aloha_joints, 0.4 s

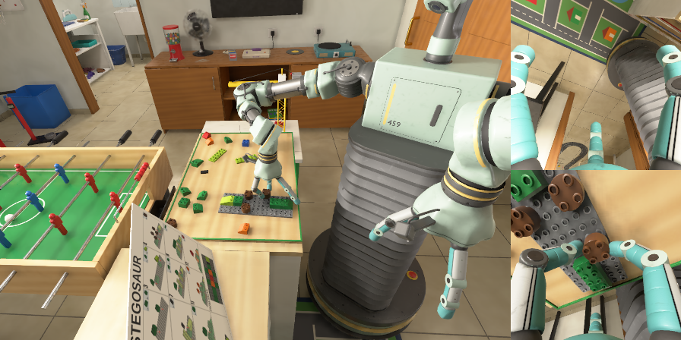R joints 50 68 -63 129 -143 112 47, 340 -328 50, 0 0 -100, -90 44 0, 92, tips 0 -24 147, 20 13 147, -98 56 127. L joints 111 26 -98 81 -110 117 -74, 530 137 305, 0 0 -100, 0 -100 0, 142, tips 0 82 147, 71 -41 147, -71 -41 147. Torso joints 336. Base. Camera 894 92 708, -59 -51 -62, -62 78 -5
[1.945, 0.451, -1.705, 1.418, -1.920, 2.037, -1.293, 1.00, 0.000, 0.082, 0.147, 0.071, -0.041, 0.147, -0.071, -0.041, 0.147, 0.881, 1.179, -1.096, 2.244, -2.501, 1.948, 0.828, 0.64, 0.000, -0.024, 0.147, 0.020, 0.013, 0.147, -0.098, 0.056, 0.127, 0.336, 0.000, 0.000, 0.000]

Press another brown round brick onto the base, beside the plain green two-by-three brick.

[1.946, 0.451, -1.705, 1.418, -1.920, 2.037, -1.293, 1.00, 0.000, 0.082, 0.147, 0.071, -0.041, 0.147, -0.071, -0.041, 0.147, 0.857, 1.184, -1.091, 2.238, -2.496, 1.916, 0.832, 0.54, 0.000, -0.019, 0.145, 0.015, 0.006, 0.144, -0.098, 0.056, 0.127, 0.336, 0.000, 0.000, 0.000]
